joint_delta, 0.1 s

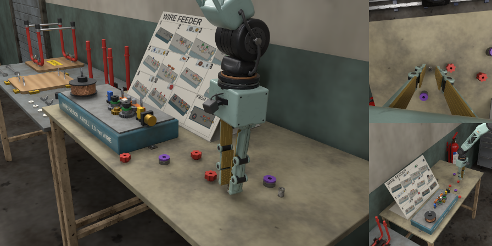R joints 9 51 94 0 35 4, 854 -132 856, -1 0 -100, 22 97 0, 34. Torso joints 157. Base. Camera 309 -644 1308, 57 73 -38, 79 -61 1

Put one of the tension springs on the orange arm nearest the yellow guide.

R500504502500492500500
